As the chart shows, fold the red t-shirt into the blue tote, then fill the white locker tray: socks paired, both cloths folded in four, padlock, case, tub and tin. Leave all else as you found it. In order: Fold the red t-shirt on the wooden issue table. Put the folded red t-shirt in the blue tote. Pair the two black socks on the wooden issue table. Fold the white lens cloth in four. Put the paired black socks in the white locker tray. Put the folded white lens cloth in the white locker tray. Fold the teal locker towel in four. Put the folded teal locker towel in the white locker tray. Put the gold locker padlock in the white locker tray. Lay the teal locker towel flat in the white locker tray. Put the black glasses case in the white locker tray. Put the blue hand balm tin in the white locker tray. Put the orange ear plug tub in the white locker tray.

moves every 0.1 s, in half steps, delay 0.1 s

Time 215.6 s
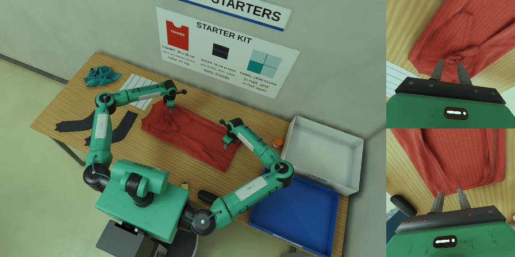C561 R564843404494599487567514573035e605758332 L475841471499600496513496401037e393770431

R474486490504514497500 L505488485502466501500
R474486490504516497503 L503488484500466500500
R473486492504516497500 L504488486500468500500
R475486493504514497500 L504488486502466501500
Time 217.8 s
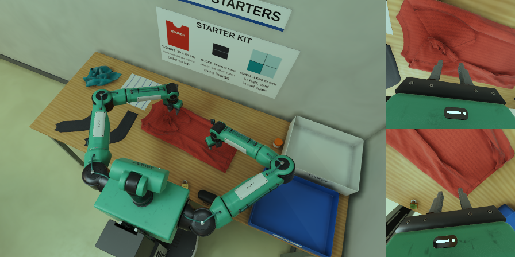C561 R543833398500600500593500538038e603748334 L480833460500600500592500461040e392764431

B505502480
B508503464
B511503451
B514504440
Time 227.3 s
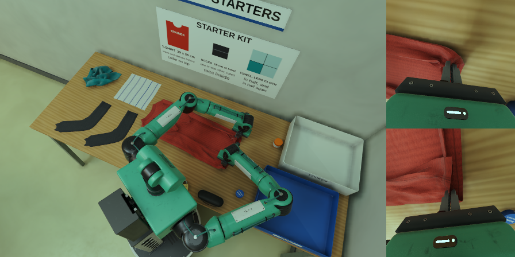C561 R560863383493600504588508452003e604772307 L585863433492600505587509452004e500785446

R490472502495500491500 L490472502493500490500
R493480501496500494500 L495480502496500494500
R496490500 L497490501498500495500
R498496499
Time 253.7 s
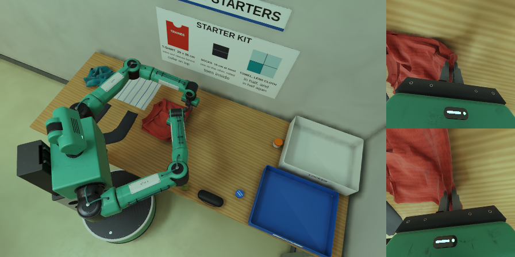C561 R484849432497600501590503456008e490779340 L506849479497600502591503458008e417779502

R485462504496498489500 L486460502496502489500
R488472501497498492500 L489474499499502493500
L496488500
R499494497 L501494498499500497500
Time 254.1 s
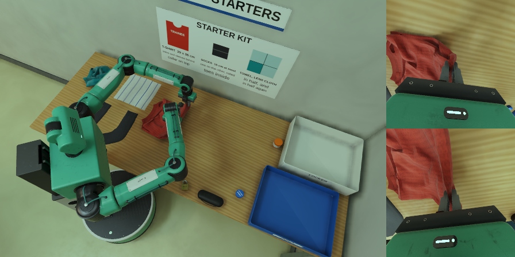C561 R482841434505600498590495457008e489772344 L503841480504600499590496457008e410776506

hold
hold
hold
hold
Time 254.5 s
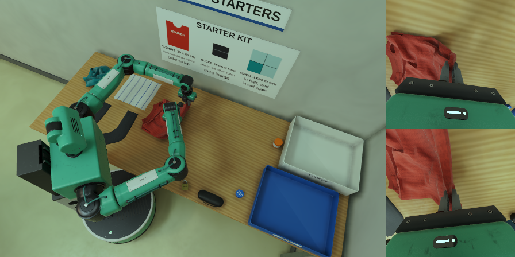C561 R482841434505600498590495457008e488772344 L503841481505600498590495457008e410776506

R499496497 L499496497
R497488496499500497500 L496488498
R495478497 L495476497499500497500
R490462498498500495500 L490460498498500495500
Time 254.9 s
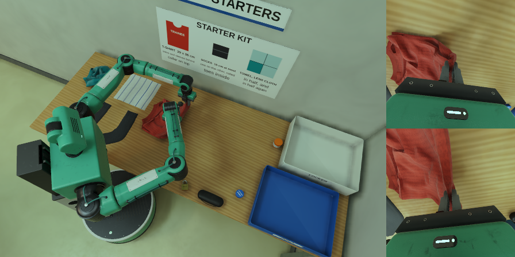C561 R481839434505600498590494457008e488772344 L503840481505600498590495457008e410776506

R486448496497500492500 L486448496497502492500
R486442496497500492500 L486440498497502492500
R486440496497500492500e489460508 L486440498497500492500
R486440496495500491500e488458508 L488440497497500492500
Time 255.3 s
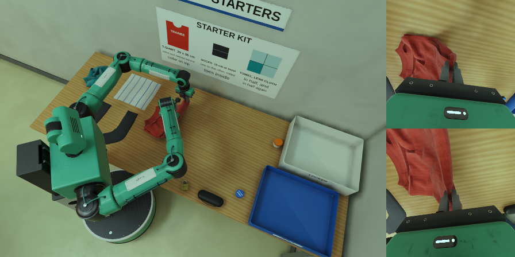C561 R479829434510599496590490457008e487766344 L500829481510599496590490457008e405773508

R486440496495500491500e486460511 L486440496497500492500
R486442496497500492500e487464509 L487438499497500492500
R488442497497500492500e485462508 L486440498497500492500
R488440497497500492500 L489440495497500492500
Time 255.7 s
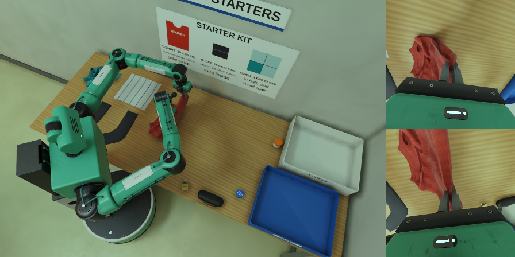C561 R477817434516599494589484457008e485757346 L498817481515599494589484457008e400769510

R489440495497498492500 L490440493495500491500
R496440489494498493500 L493440490497500492500
R502440486494498493500 L499440488497498492500
R506440483497498492500 L502440486496496494500e502480496
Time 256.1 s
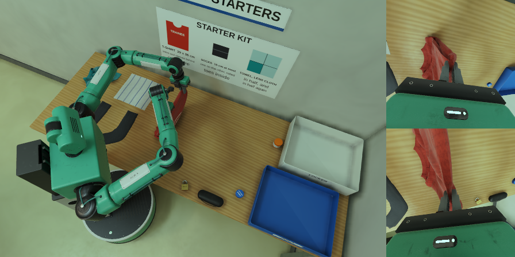C561 R475805433520598491588478458008e482749347 L496805480521598492588478458008e397766511

R505442480497496492500 L503440484496496494500e503474495
R505440480496496494500 L503438484497496492500e507480494
R504440482494496493500 L503440484497498492500e507484494
R508440484494496493500 L503440484496498494500
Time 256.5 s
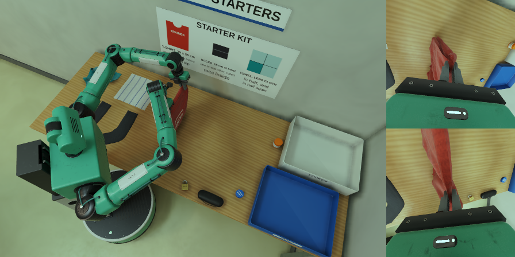C561 R477793430525596490588473461008e481742344 L497793477525596490588473461008e397762511

R506442483495496491500 L503440484496496494500
R507442481497496492500e487466490 L504440482495496491500
R506444483497496492500e481456489 L501444483497496492500
R505456485e479458493 L500454487498498495500
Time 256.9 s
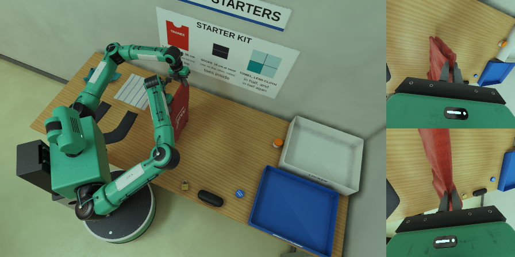C561 R478781427530595488588468464008e478735342 L498781474530595488588468464008e397758510

R501468489497500496500e482468496 L500468491497498496500
R501484494e489484499
L502494496
L500498496501500498500
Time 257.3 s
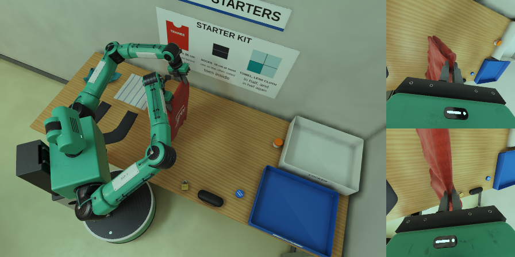C561 R479776425532594487587466465008e475728341 L498776473531594487588466466008e398755509

hold
L497496496
hold
hold
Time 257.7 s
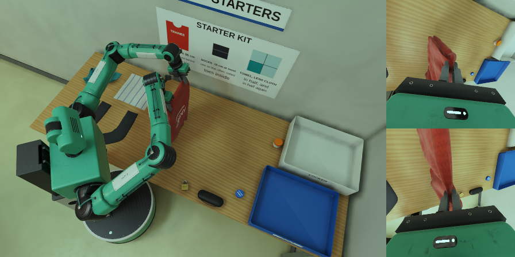C561 R479776425532594487587466465008e475728341 L498776473532594488587466465008e398755509

R498498495
hold
hold
hold
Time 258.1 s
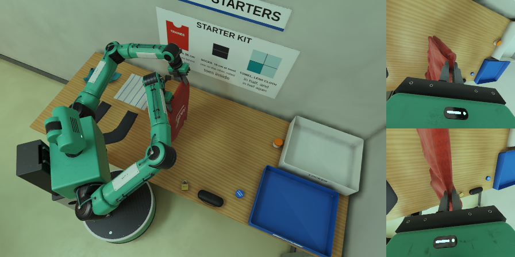C561 R479776425532594487587466465008e475728341 L498776473532594488587466465008e398755509

hold
R497496496 L499494497
R497486496e501492503 L499486497e504488497
R499472497e501478503 L497472496e503472499
R499458497e501464503 L497456496e503460499
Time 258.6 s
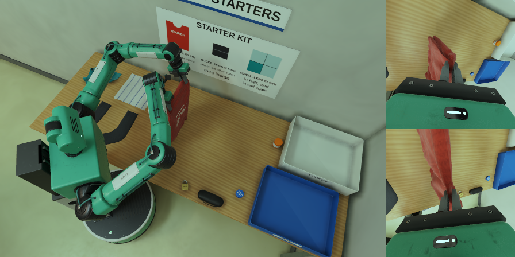C561 R479774425532594487587466465008e475727341 L499774473532594488587466465008e398755509

R497448496e499456502 L497446496e505456498
R497440496e496452503 L497440496e508452497
R497444496e499454502 L497444496e506454496
R497452496e501458503 L500450496e505454498
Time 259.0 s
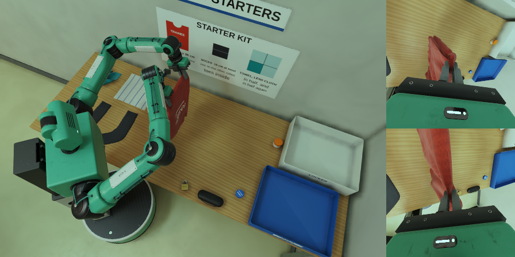C561 R479763425531594487587466465008e474718341 L498763473532594488587466465008e398745509

R497454496e501458503 L499454497e505456498
R500452496e499458502 L499454497e503456499
R500454496e499460502 L497454496e503458499
R497456496e501462503 L497456496e505460498
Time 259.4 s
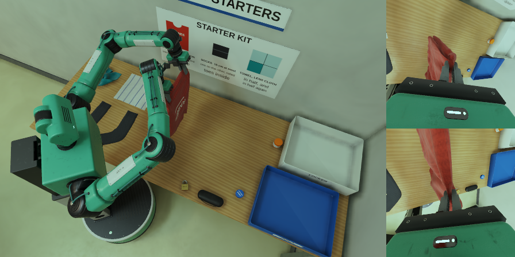C561 R479754425532594487587466465008e474708341 L498754473532594488587466465008e398735509

R497458496e501460503 L497456496e504460500
R497464496e503462504 L499464497e502462501
R497476496e504474502 L499476497e502472501
Re501492503
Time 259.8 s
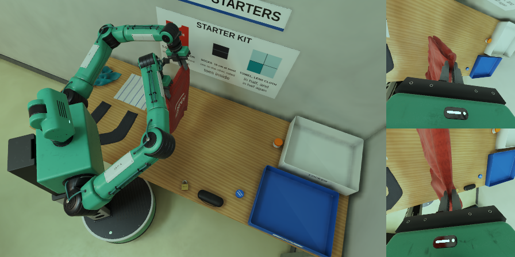C561 R479746425532594487587466465008e475699341 L498746473532594488587466465008e398727509

hold
hold
hold
hold
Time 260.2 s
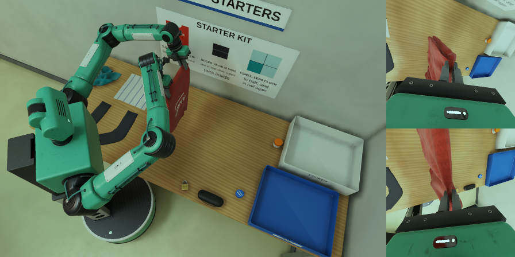C561 R479746425532594487587466465008e475698341 L499746473532594487587466465008e398725509

hold
hold
R500498496
hold
hold
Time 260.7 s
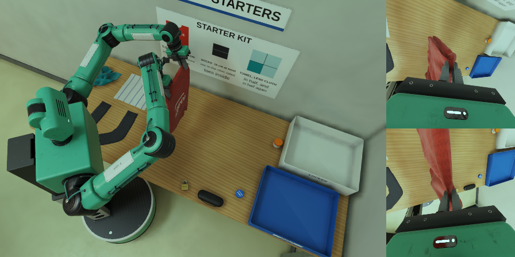C561 R479746425532594487587466465008e475698341 L498746473532594488587466465008e398725509

hold
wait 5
B503498500
B507494500
B512489500
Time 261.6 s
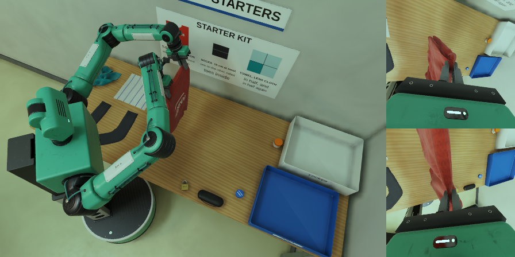C561 R479746425532594487587466465008e475698340 L498746473532594487587466465008e398725509

B516484500
B521480500
B525476501
B529472501
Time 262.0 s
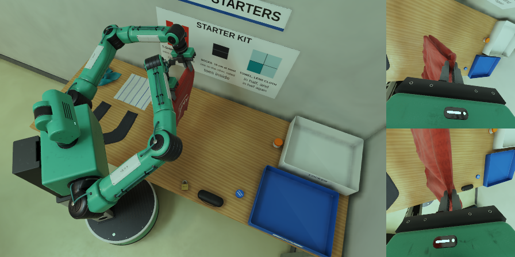C561 R487746421532594487587466465008e483698336 L507746469532594487587466465008e406725505

B533468501
B537465500
B540462500
B543459500
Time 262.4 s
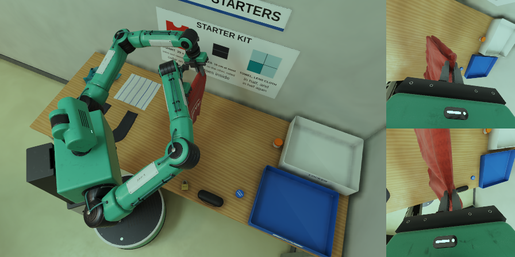C561 R503746414532594487587466465008e500698329 L523746462532594488587466466008e423725497

B546456501
B549454501
B551452501
B552450501
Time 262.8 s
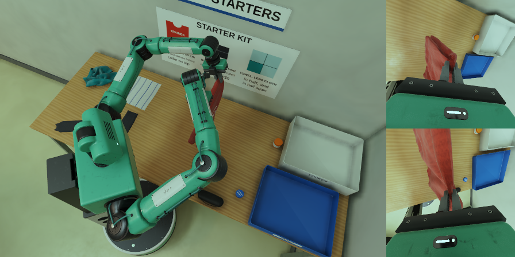C561 R527746402532594487587466465008e524698318 L546746450532594488588466466008e446725486

B554449501
B555448501
B555448501
B555447501
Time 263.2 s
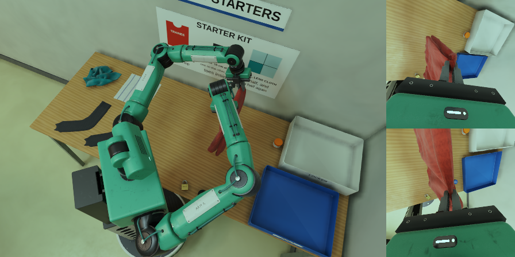C561 R555746389532594487587466465008e551698305 L574746437532594488588466466008e473725473

B555447501
B555448501
B554449501
B552451500
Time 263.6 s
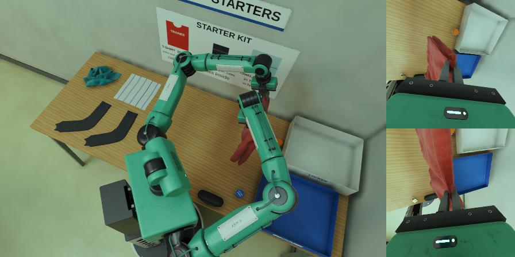C561 R583746376532594487588466466008e580698291 L602746424532594488588466466008e501725459

B550452500
B548454501
R495496497501498498500 L495496496 B546456501
B543460501
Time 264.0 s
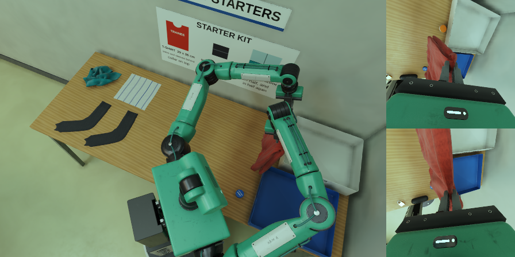C561 R610746364532594487588466466008e607698279 L629746412532594488588466466008e527725447

B540463500
B536466501
B532469501
B528473501
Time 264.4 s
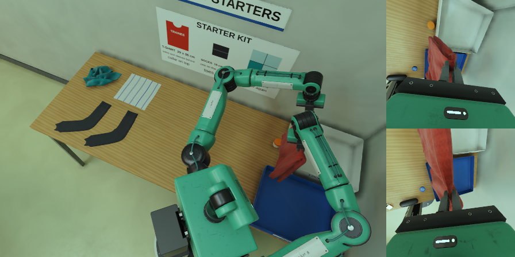C561 R631746354532594488588466467008e628698270 L650746402532594488588466467008e548725437

B524477500
B520481500
B515486500
B510490500
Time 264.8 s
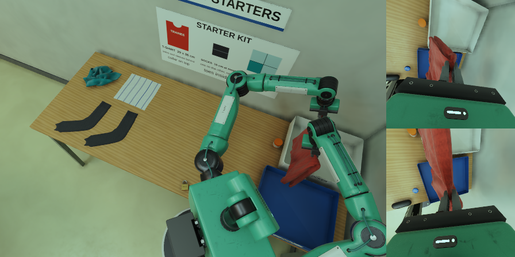C561 R644746348532594488588466467008e641698264 L663746396532594488588466467008e561725431

B506494500
hold
hold
hold
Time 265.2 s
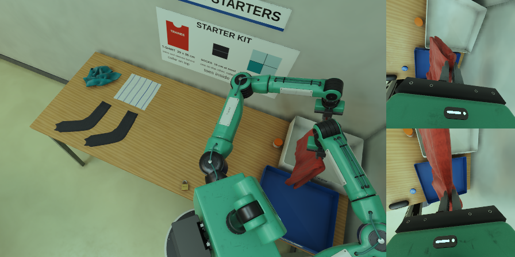C561 R648746347532594488588466467008e645698262 L666746395532594488588466467008e565725429

hold
hold
L500498496
hold
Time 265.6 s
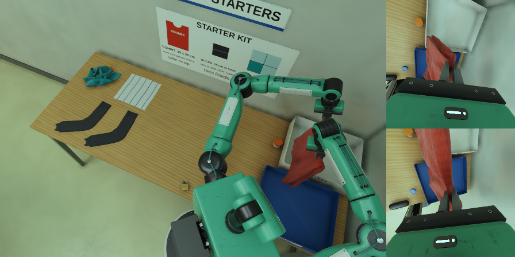C561 R647746347532594488588466467008e645698262 L666746395532594488588466467008e565725429

hold
R499498488 L501496487
R505498476 L507496477
R515498458 L513498458
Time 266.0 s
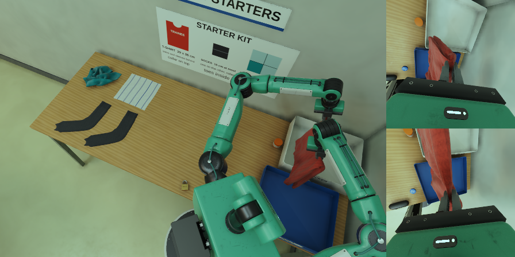C561 R647746346532594488588466467008e645698261 L666746394532594488588466467008e565725429

R521496446 L518498447
R521496441499500497500 L521496441499500497500
R518498442e516496452 L521496441
R517498444e516496452 L518496442
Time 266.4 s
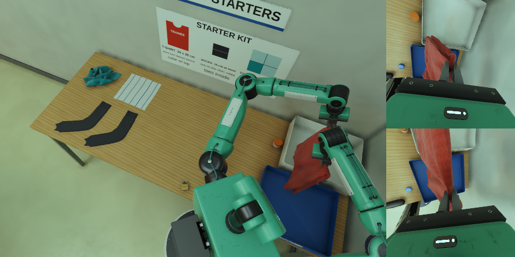C561 R651746337532594488588465467008e649698252 L670746385532594488588466467008e571724426

R520496443e517500450 L517498444499500497500
R521498441498502499500e516502448 L518498442
R522498439499502497500 L521498441499502497500
R522496439 L522496439e537488473
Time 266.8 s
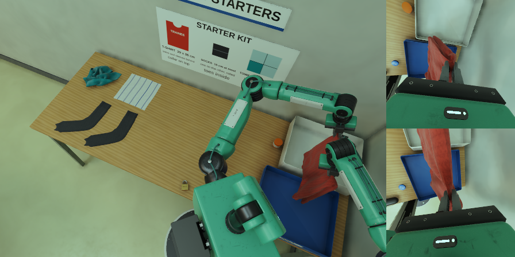C561 R656746326533594488587465467008e652697241 L674746374533594487587465467008e577723422

R521496441499500497500 L521496441
R521498441 L518496442
R520498443 L518498442499500497500
R520498443498500499500 L520498443
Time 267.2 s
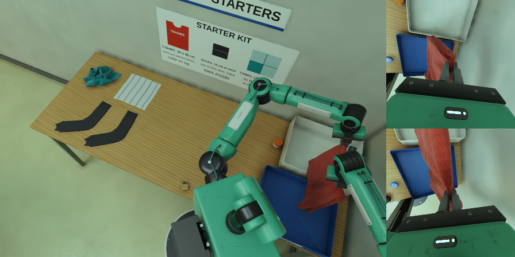C561 R660746314534593488587464466008e655698229 L679746362533593487587464466008e585720417

R520496443e505502447 L520498443
R521498441499500497500 L520498443499500497500
R519498445499500497500 L519498445
R514498456 L514498456
